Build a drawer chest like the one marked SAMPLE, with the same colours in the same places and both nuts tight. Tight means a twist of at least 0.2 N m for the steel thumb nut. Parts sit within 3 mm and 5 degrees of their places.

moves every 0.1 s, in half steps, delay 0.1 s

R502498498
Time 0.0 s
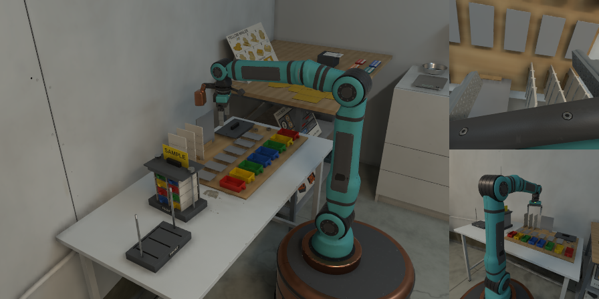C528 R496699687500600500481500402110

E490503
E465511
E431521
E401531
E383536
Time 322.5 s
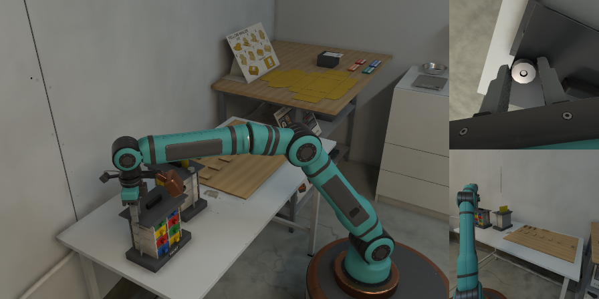C528 R427707524500600500494500600033

R502498500500500500483
hold
hold
hold
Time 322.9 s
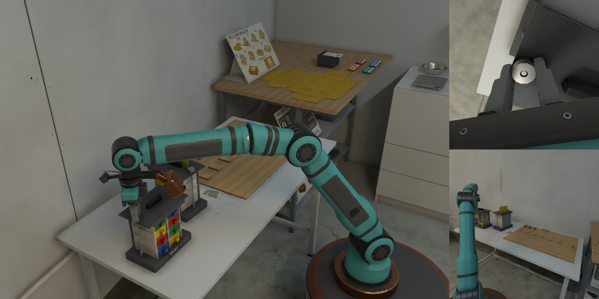C528 R427708523500600500494500600025

R502496502500508502500
R502496502500548502500
R504496502498592500500
R504496502498624500500
R502496502498636500500
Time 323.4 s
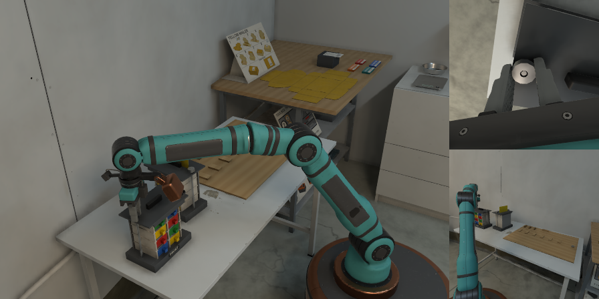C528 R427708523500600500527500596024

R503496501498638501500
R504496502498640501500
R503496503499640501500
R503496502499640502500
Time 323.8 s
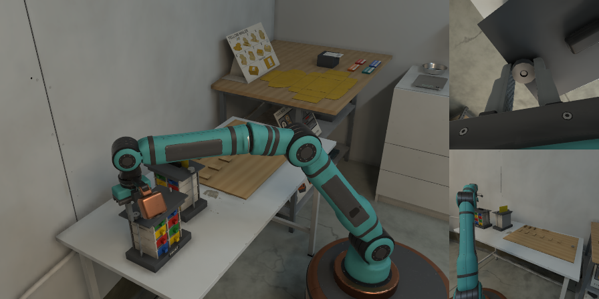C528 R427708523500600500589500545024

R503496503499638502500
R504496503500638502500
R504496504500640500500
R505496503500640500500
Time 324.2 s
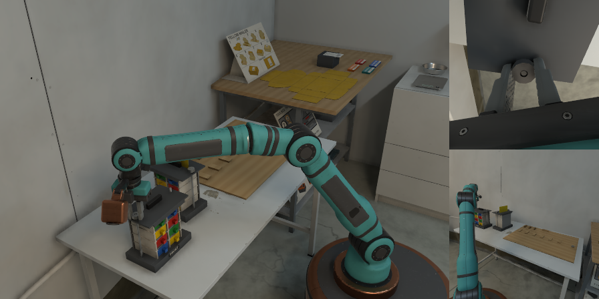C528 R427708523500600500593500464024

R505496504500640500500
R505496503500640500500
R506496502500640500500
R505496503500638500500
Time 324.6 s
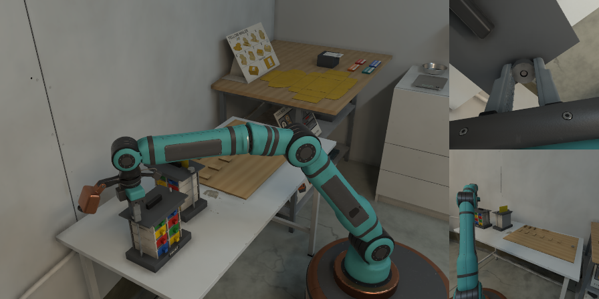C528 R426708523500600500535500406024

R506496501500638500500
R506494502500638500500
R506494501500640500500
R507494502500640500500
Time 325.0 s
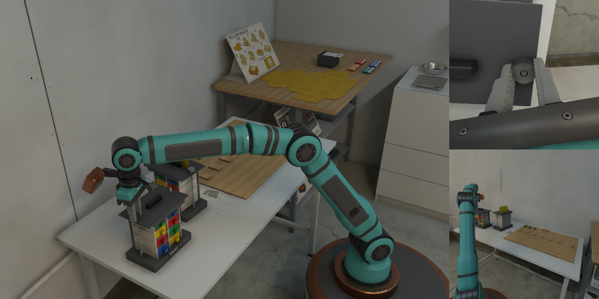C528 R426708524500600500454500411024

R506494501500640500500
R506494500500640500500
R504494500500638500500
R504494500500638500500
